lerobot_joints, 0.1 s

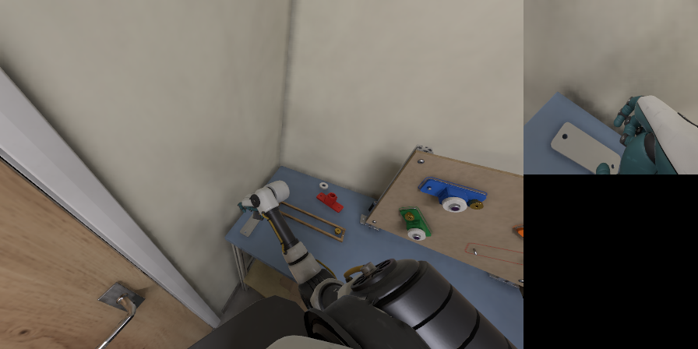R joints 10 10 105 27 -81 -25, 476 -228 895, 0 0 -100, 87 50 0, 35, tips 16 12 110, 16 81 111, 6 44 74, -10 41 66, -21 39 59. Torso joints 434. Base. Head -30 42. Camera 65 -45 1544, 64 -37 -67, -50 -87 0
{"j1.pos": 9.7, "j2.pos": 10.2, "j3.pos": 104.7, "j4.pos": 27.0, "j5.pos": -80.6, "j6.pos": -25.0, "grip.pos": 36, "thumb_x.pos": 15.6, "thumb_y.pos": 12.3, "thumb_z.pos": 110.4, "index_x.pos": 15.6, "index_y.pos": 80.8, "index_z.pos": 111.0, "middle_x.pos": 6.0, "middle_y.pos": 43.6, "middle_z.pos": 74.3, "ring_x.pos": -9.7, "ring_y.pos": 40.6, "ring_z.pos": 66.0, "little_x.pos": -21.1, "little_y.pos": 39.3, "little_z.pos": 59.5, "t1.pos": 434.2, "forward.pos": 0.0, "left.pos": 0.0, "turn_left.pos": 0.0, "pan.pos": -29.9, "tilt.pos": 41.9}

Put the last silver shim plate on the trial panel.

{"j1.pos": 9.4, "j2.pos": 9.6, "j3.pos": 102.1, "j4.pos": 26.7, "j5.pos": -78.0, "j6.pos": -26.4, "grip.pos": 36, "thumb_x.pos": 15.5, "thumb_y.pos": 12.1, "thumb_z.pos": 110.4, "index_x.pos": 15.6, "index_y.pos": 80.8, "index_z.pos": 111.0, "middle_x.pos": 6.0, "middle_y.pos": 43.6, "middle_z.pos": 74.3, "ring_x.pos": -9.7, "ring_y.pos": 40.2, "ring_z.pos": 66.5, "little_x.pos": -20.9, "little_y.pos": 39.3, "little_z.pos": 59.6, "t1.pos": 434.2, "forward.pos": 0.0, "left.pos": 0.0, "turn_left.pos": 0.0, "pan.pos": -29.8, "tilt.pos": 41.9}
